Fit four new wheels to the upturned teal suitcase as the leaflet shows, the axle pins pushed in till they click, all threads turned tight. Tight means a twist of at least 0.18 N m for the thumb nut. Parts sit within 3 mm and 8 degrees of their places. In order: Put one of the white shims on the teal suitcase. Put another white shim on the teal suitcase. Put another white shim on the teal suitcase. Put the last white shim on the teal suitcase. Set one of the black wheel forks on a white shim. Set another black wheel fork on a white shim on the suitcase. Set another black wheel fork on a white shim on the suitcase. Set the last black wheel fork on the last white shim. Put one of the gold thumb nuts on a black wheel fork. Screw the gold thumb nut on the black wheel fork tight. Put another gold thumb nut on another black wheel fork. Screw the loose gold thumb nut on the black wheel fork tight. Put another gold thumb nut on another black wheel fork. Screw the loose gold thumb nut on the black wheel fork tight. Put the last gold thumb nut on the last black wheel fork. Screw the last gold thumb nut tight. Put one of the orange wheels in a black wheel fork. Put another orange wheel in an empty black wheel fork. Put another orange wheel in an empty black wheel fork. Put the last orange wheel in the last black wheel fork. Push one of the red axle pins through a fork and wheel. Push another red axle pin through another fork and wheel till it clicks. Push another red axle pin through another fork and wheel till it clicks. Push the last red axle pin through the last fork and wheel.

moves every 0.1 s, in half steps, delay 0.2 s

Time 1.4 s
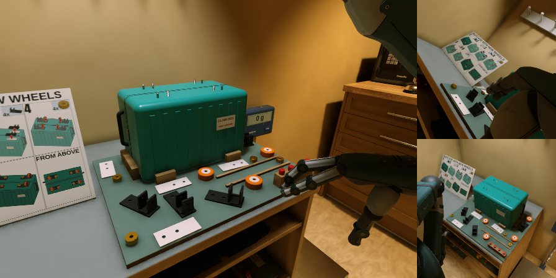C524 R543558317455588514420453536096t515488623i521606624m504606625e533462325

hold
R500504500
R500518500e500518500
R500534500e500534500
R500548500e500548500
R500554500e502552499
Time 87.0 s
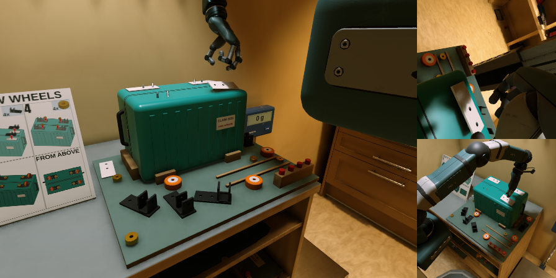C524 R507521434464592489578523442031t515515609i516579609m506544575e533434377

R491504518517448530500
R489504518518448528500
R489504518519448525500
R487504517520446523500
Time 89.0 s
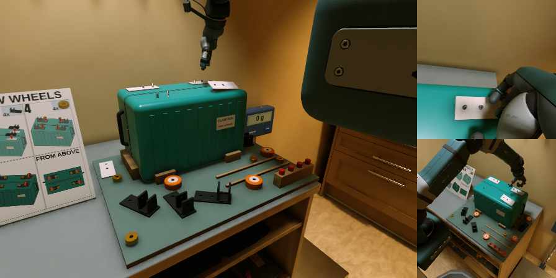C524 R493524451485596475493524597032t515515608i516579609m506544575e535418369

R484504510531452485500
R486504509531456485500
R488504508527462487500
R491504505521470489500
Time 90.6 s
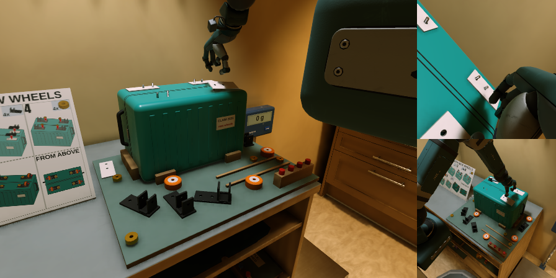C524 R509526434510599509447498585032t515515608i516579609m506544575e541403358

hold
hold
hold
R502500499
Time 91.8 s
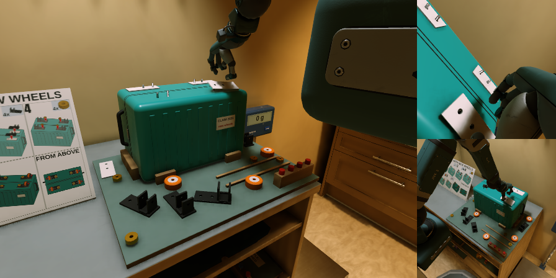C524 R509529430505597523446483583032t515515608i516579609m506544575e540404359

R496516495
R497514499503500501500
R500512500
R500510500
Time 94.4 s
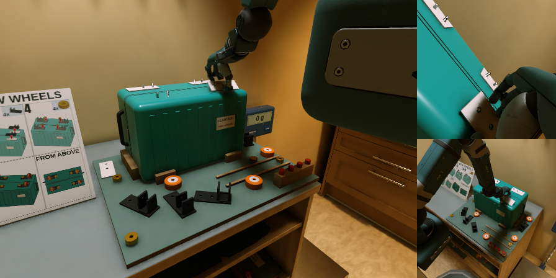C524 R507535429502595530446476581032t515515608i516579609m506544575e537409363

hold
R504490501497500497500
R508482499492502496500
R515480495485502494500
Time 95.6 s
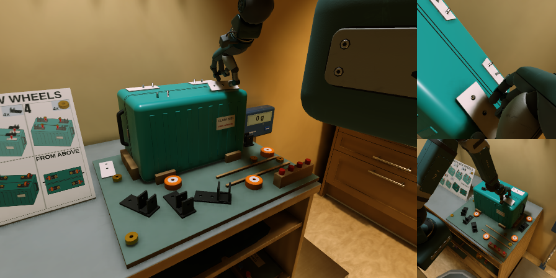C524 R512532427509599515447492584032t515515608i516579609m506544575e541404359

R500506500
R500504500
hold
R500496500
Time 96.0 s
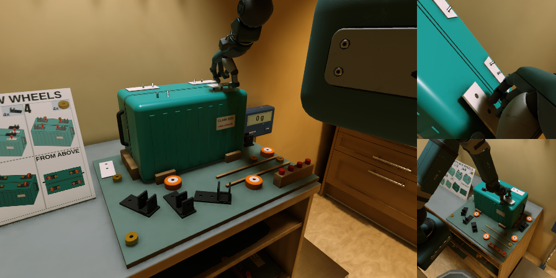C524 R512534427509599515447492584032t515515608i516579609m506544575e540405360

R500494500
R500494500
hold
hold
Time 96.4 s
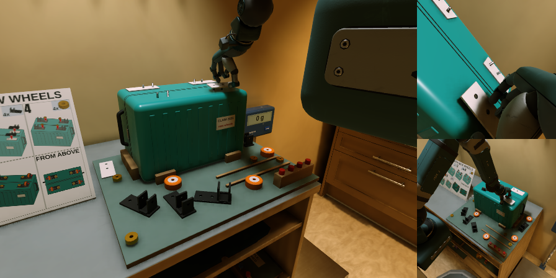C524 R512533427509599515447492584032t515515608i516579609m506544575e540404360

hold
hold
hold
R502496506505500503500
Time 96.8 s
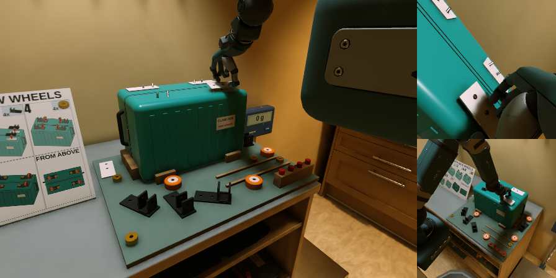C524 R512533427509599515447492584032t515515608i516579609m506544575e540404359

R502494512510502503500
R507500521515502506500
R511508526517504507500
R517512524516504505500
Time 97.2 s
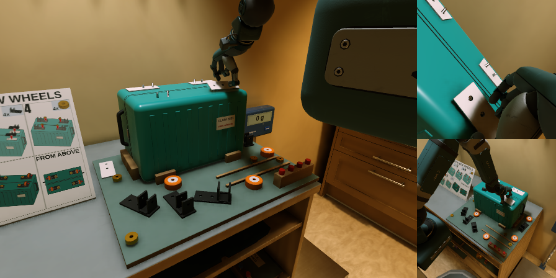C524 R512532429507598521448486584032t515515608i516579609m506544575e541405360

R517512518514504504500
R512510511508504504500
R506508504
hold
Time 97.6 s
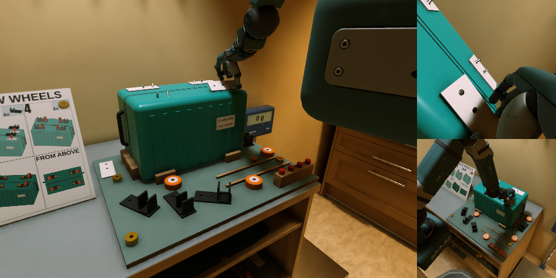C524 R515535434504596529451476584032t515515608i516579609m506544575e541409364

R497500503
R496500506
R496500506
R497500505
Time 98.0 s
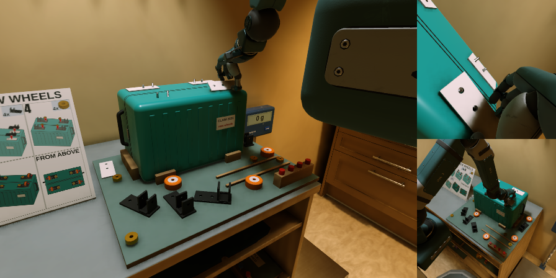C524 R514535435504596529452476584032t515515608i516579609m506544575e541410365

R497500503
hold
hold
R503498497
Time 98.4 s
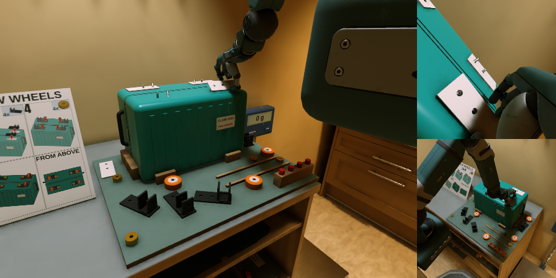C524 R514535435504596529451476584032t515515608i516579609m506544575e541410365

R506496494
R504496494
hold
R500498500
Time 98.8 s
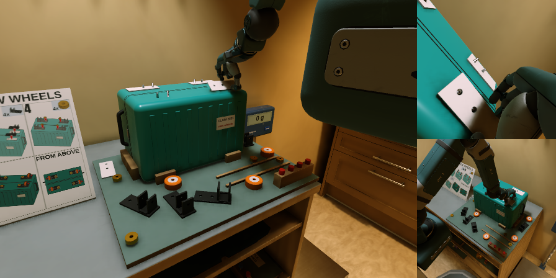C524 R515534434504596529452476584032t515515608i516579609m506544575e541409364

hold
hold
R499492496497498499500
R494484489492498496500
R491482480488496496500
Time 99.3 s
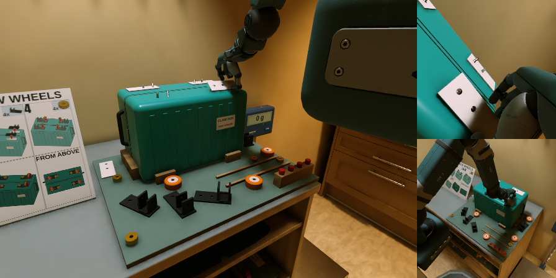C524 R515534434504596529451477584032t515515608i516579609m506544575e541408364

R490486472484496495500
R489492468484496495500
R487498468485496494500
R490504478490496497500
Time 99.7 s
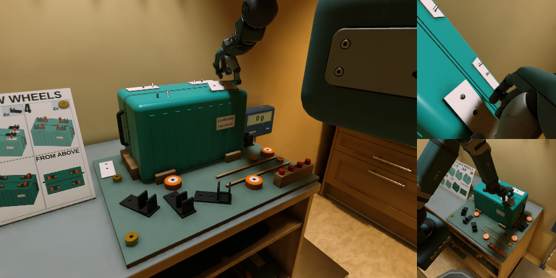C524 R513531428507598519448487585032t515515608i516579609m506544575e541404359

R494506489493498498500
R497506497
R496506501
R497506503
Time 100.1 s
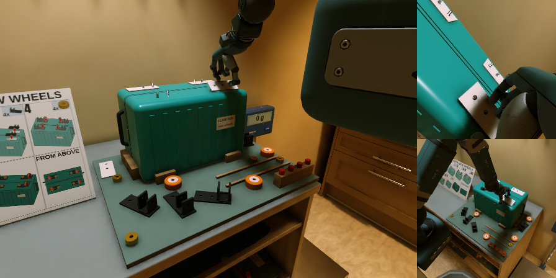C524 R512532425509599514447493584032t515515608i516579609m506544575e541403358

R497506503
R497504503
R497504503
R497504503
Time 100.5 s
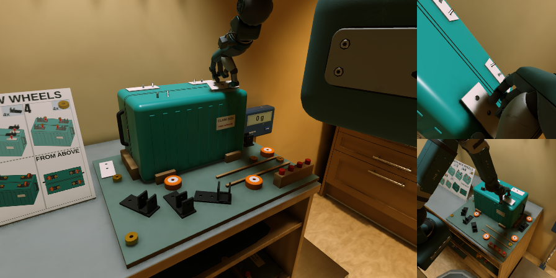C524 R511533426509599514447493584032t515515608i516579609m506544575e540404359

R497506503
hold
hold
R500496500
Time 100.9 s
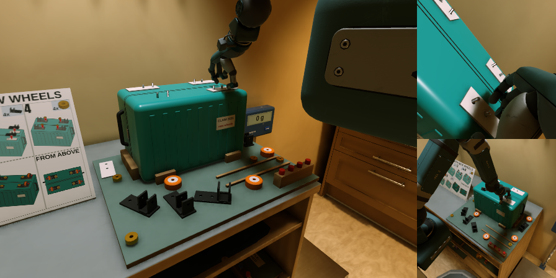C524 R510534426509599514447493584032t515515608i516579609m506544575e540405360

R500494500
R500494500
hold
hold
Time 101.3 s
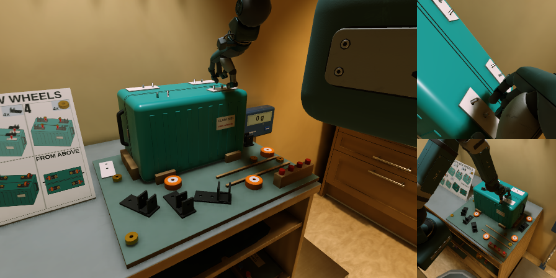C524 R510533426509599514447493584032t515515608i516579609m506544575e540405359

hold
R500492500
R500482500
R500472500
R500470500
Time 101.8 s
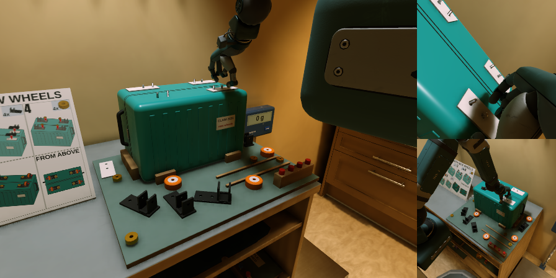C524 R510531426509599514447493584032t515515608i516579609m506544575e540403358

R500478500
hold
hold
hold
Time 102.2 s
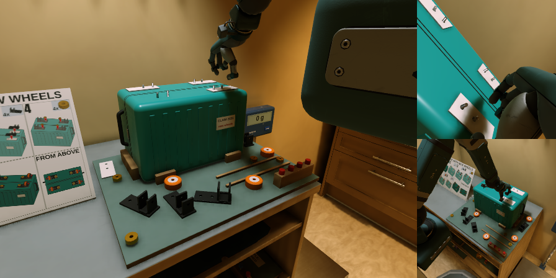C524 R510527426509599514447493584032t515515608i516579609m506544575e541401356

Rt504502501i500503501
Rt527515504i500518505m499502516
Rt548536497i502543501m498527544
Rt550556482i506551493m497578545
Rt526565468i508543484m499599516
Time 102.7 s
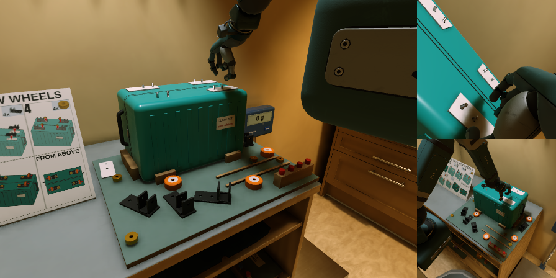C524 R510527426509599514447493584030t541527613i515599615m505546594e541401356

Rt494559466i509521487m500583483
Ri506508493m501541476
Rt490514490i504501499m501512489
Rt496498506i502494506m500478515
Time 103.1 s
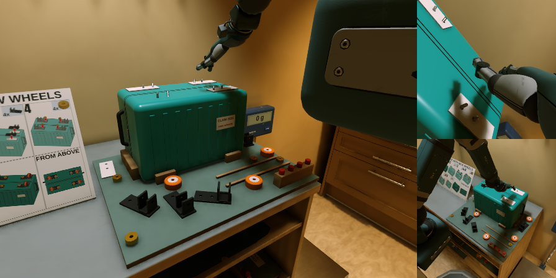C524 R510527426509599514447493584030t564599576i525640600m504649606e541401356

Rt493489513i502482516m500420518
Rt484483517i502476518m501393479
Rt477482514m501418442
Rt480488508i501489506m501466444
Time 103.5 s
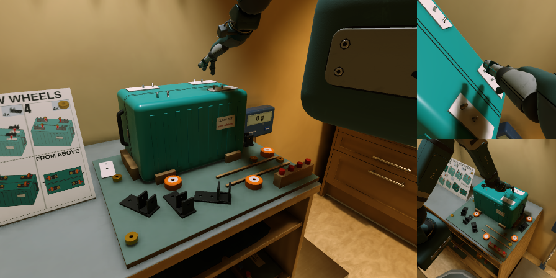C524 R510527426509599514447493584000t552593587i528625613m504574621e541401356

Rt488495502i500492504
Rt496497501m500501492
Rt500497500
R482492489494502502500t501496501
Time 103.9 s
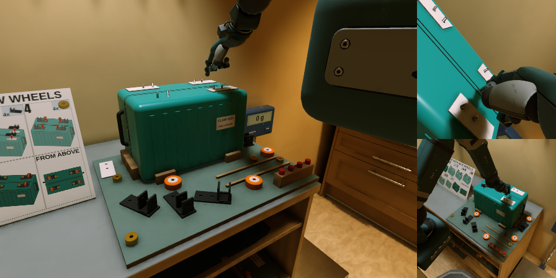C524 R510527426509599514447493584000t533582594i529612621m505540565e541401356

R450480470484504508500t500497500i500499500
R424474456477508512500t499499500
R411476450473512513500
R409484449470514512500
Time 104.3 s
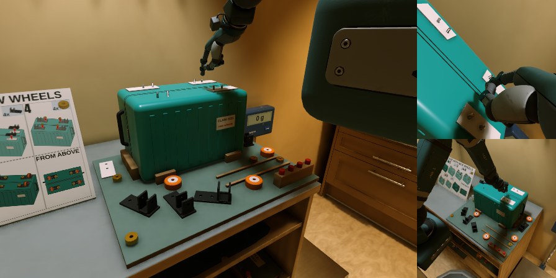C524 R501524421504600504449498586000t533578595i529610621m505540564e539398352

R406488447472514510500
R406490445471514508500
R406492445472516505500
R406496445472518503500
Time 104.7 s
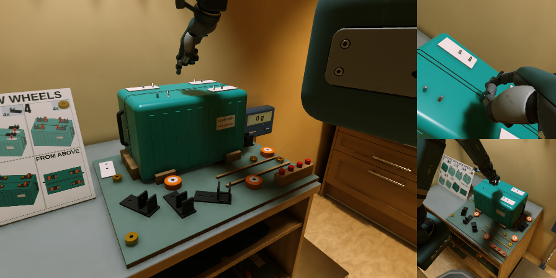C524 R483521409496599483458514590000t533578595i529610621m505540564e532398347

R406502445473518501500
R406508445472520499500
R407514445473522496500
R410522446475524494500
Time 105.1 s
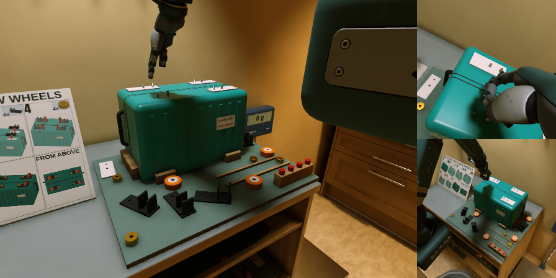C524 R463521397492593464470532590000t533578595i529610621m505540564e523402345

R414534451476526491500
R421546455477528489500
R429558459479528488500
R437566462483528487500
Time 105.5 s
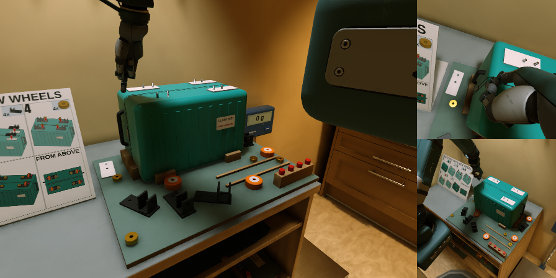C524 R445527386490586449489550586000t533578595i529610621m505540564e510412345

R444574466485530486500
R455584473487532486500
R466594480489532485500
R480598490490530484500
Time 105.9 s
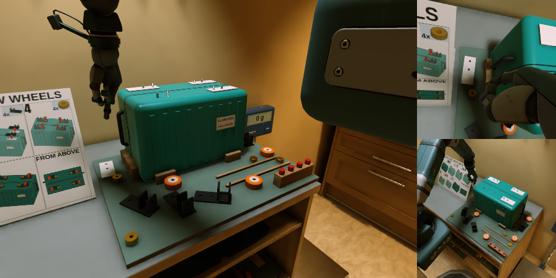C524 R433543378487580442513559579000t533578595i529610621m505540564e498429346

R493600498494526487500
R503596503495522491500
R508584504498516494500
R506560504
